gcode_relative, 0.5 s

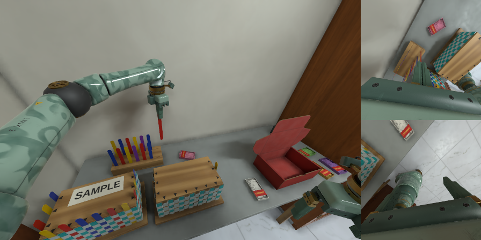R 357 -282 1038, 0 0 -100, 0 -100 0, 110. L 600 274 1099, 0 1 -100, -60 -80 -1, 0. Base. Camera 146 27 1409, 80 25 -55, 30 -95 0

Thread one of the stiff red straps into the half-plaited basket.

T2 G91 G1 X-36.7 Y-98.2 Z42.2 A-0.3 B-0.1 C20.0 S0.2
